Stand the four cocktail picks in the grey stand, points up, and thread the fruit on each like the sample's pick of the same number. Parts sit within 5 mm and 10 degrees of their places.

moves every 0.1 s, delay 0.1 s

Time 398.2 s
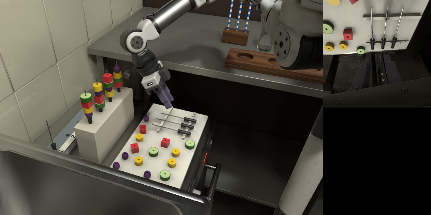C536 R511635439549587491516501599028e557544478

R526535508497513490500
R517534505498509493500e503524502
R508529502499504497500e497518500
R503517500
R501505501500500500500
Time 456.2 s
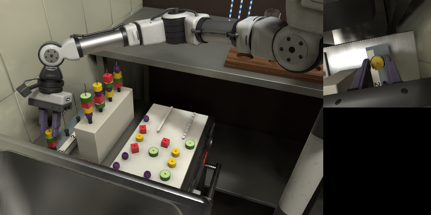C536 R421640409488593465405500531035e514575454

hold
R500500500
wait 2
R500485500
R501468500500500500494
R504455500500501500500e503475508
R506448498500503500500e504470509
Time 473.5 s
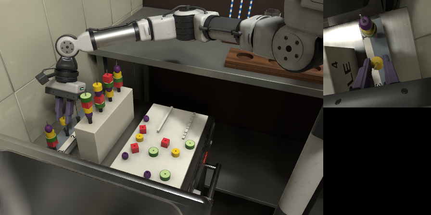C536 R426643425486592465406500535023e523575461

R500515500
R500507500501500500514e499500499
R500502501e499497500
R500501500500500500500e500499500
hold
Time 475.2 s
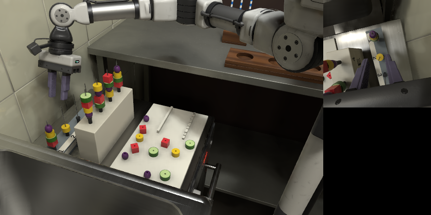C536 R426616425486593465406499535031e523564463

R514450491500497500500e507473505
R525457486500494499500e511474507
R536470480500491499500e519483511
R544484475499490500500e523494514
R548494473499489500500e523500514
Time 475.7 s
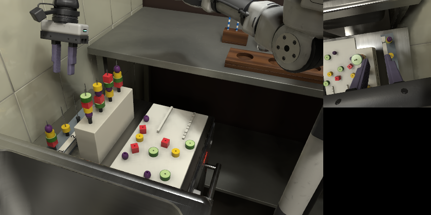C536 R439594418489593464403499526031e529551467

R549500472500489499500e521503512
R549506472500489499500e519505510
R548514473499489499500e518508509
R544523475499490499500e516512508
R539532478499491499500e514518507
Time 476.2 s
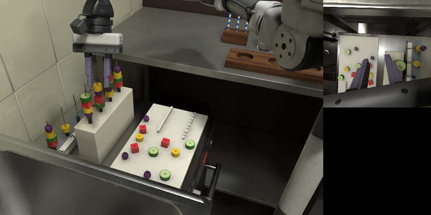C536 R463595404496593463400499508031e541553473

R532541481499492500500e510522505
R527547485500493500500
R524549487500494499500
R522549488500495499500e505524500
R521550488500495500500e506522500
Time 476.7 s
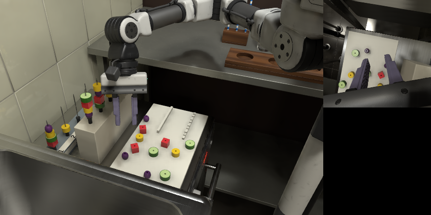C536 R481620394502593463400500493031e546565476

R521550488500495500500e506525499
R521550488500496500500e505525498
R519548489500496500500e504523497
R514541493500497500500e503521496
R508532497e502515497
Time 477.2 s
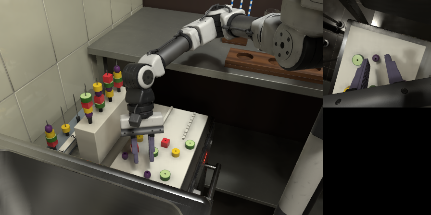C536 R491647387506593463401500485031e549578475

R503518499500499500500
hold
hold
hold
R500500500
R500502500
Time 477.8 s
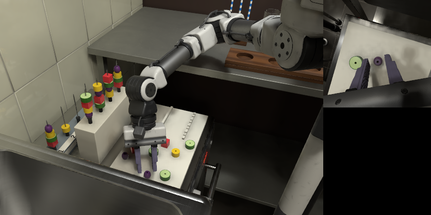C536 R493654387506593463401500483031e549582474

R500510500
R500517500
R500515500
R500508500
R500503500
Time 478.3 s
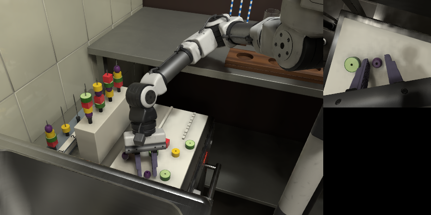C536 R493659387506593463401500483031e549585473

hold
R500500500500501500485
hold
hold
hold
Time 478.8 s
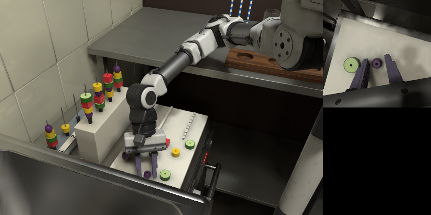C536 R493660387506593463401500484031e550585473

hold
hold
R500498500
R500485500
R499469500
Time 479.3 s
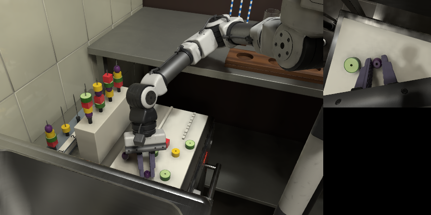C536 R493659387506593463401500484019e550585473

R497456502500502500500e500477506
R494448503500504500500e500472507
R492445504500506500500e501474506
R491446505500507500500e501473505
R490446506500508500500
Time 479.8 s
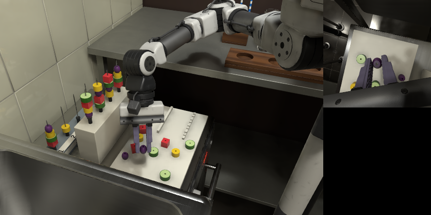C536 R490633388502593463400499491019e550574476

R490445505500508499500
R488446506499508499500e497474500
R484448508499509500500e497472501
R476453513500510500500e495476498
R468459517500511500500e491479496
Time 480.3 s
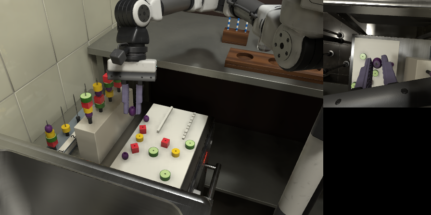C536 R483603393497593463400499508019e550559477

R460472522500512500500e490486496
R454484526500513500500e488490495
R451493527500513500500e484493493
R451498527500512500500e482496492
R450501528500512501500e480500491
